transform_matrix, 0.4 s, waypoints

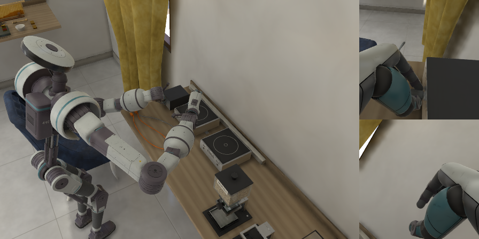R 721 -389 291, 69 42 -59, 57 17 80, 16, tips 21 32 153, 23 83 155, 9 54 93. L 751 -63 47, 53 -15 -84, 1 -98 19, 0, tips 10 -47 151, 24 -74 155, 9 -56 79. Base. Camera -426 -1346 1561, 52 49 -70, 69 -72 0
right matrix: -0.436 0.573 0.694 0.721 0.892 0.174 0.417 -0.389 0.118 0.801 -0.587 0.291; gripper: 0.016; thumb: 0.021 0.032 0.153; index: 0.023 0.083 0.155; middle: 0.009 0.054 0.093
left matrix: 0.851 0.009 0.526 0.751 0.105 -0.982 -0.154 -0.063 0.515 0.186 -0.837 0.047; gripper: 0.000; thumb: 0.010 -0.047 0.151; index: 0.024 -0.074 0.155; middle: 0.009 -0.056 0.079
base: 0.000 0.000 0.000

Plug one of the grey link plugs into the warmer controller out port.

right matrix: -0.436 0.574 0.693 0.723 0.892 0.174 0.417 -0.389 0.119 0.800 -0.588 0.290; index: 0.022 0.084 0.154; middle: 0.009 0.054 0.092
left matrix: 0.835 -0.002 0.550 0.748 0.060 -0.994 -0.095 -0.063 0.547 0.113 -0.830 0.046; gripper: 0.001; thumb: 0.025 -0.077 0.139; index: 0.030 -0.040 0.140
